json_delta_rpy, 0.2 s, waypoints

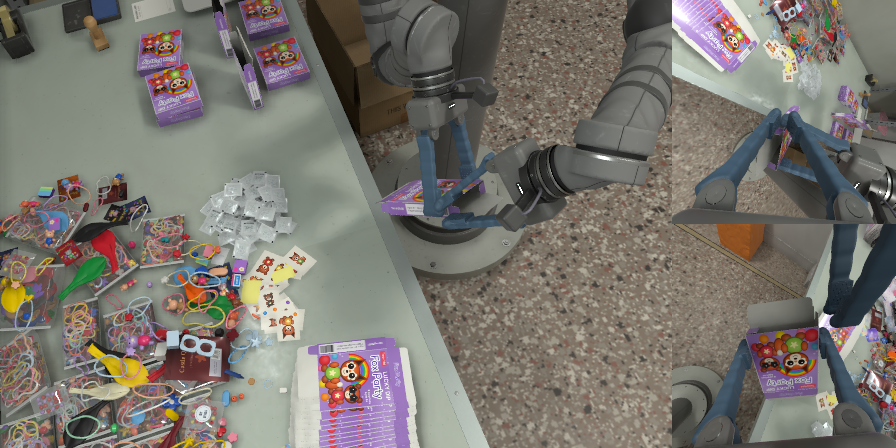R 558 -113 205, 61 16 -78, 68 -61 41, 101. L 626 -130 261, -18 -64 -75, -72 -42 54, 10. Camera 1079 -239 1013, -51 -6 -86, 2 100 -8

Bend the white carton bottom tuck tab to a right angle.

{"right": {"position": {"x": -0.1, "y": 0.1, "z": 0.0}, "grip": 0.71}, "left": {"position": {"x": -13.2, "y": 5.2, "z": -8.0}, "rotation": {"roll": 0.0, "pitch": -0.2, "yaw": 0.2}}}
